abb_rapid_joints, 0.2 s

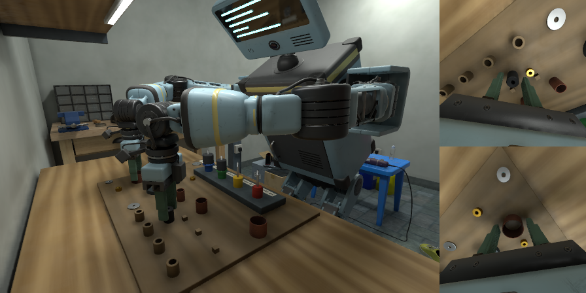R joints 132 29 -112 76 -77 77 71, 616 -211 39, 1 -2 -100, -47 -88 1, 56. L joints 121 13 -93 64 92 -87 6, 621 75 40, 0 0 -100, -71 -70 0, 39. Torso joints 351. Base. Camera 780 526 308, -55 -80 -25, -82 57 -3
T_ROB_R: MoveAbsJ [132.1,29.4,-111.8,75.8,-77.5,77.2,71.0], vmax, fine, tool0;
T_ROB_R: g_MoveTo 55.8;
T_ROB_L: MoveAbsJ [121.3,12.7,-93.3,63.8,91.9,-87.1,5.8], vmax, fine, tool0;
T_ROB_L: g_MoveTo 38.9;
Set_torso [350.9];
Set_base [0.0,0.0,0.0];

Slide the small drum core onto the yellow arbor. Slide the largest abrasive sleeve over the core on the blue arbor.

T_ROB_R: MoveAbsJ [132.0,29.4,-111.9,75.8,-77.6,77.1,71.1], vmax, fine, tool0;
T_ROB_L: MoveAbsJ [121.1,12.6,-93.4,63.7,91.8,-86.9,5.8], vmax, fine, tool0;
